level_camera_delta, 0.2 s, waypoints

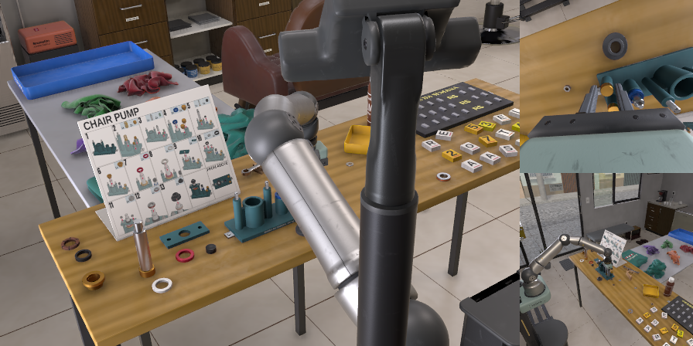R 58 799 1256, 0 100 0, -94 0 -33, 33. Base. Camera 861, -3 51 86, 100 6 0

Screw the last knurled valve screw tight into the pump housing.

R500500500500422500500 B500500500
